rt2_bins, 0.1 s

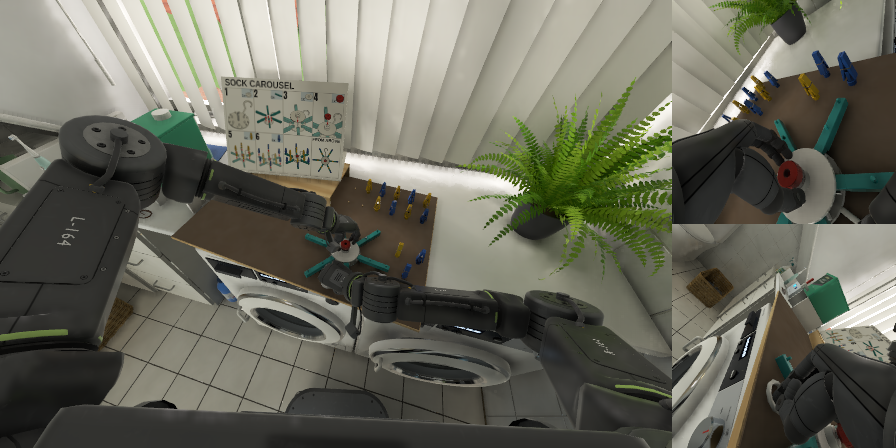R 400 31 24, 35 9 -93, 47 85 26, 0, tips 18 37 68, 14 40 105, 5 37 62, -9 34 56, -19 33 50. L 502 -9 62, -2 0 -100, -63 78 1, 34, tips 12 -16 105, 20 -62 105, 6 -63 106, -8 -34 55, -18 -33 50. Base. Head 2 49. Camera 132 4 580, 65 2 -76, 4 -100 0

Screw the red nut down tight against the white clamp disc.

0 128 128 128 128 128 128 255 128 128 128 128 128 128 128 128 128 128 128 128 128 128 128 128 128 128 128 128 144 147 128 128 128 128 128 128 128 128 128 128 128 128 128 128 128 128 128 128 128 128
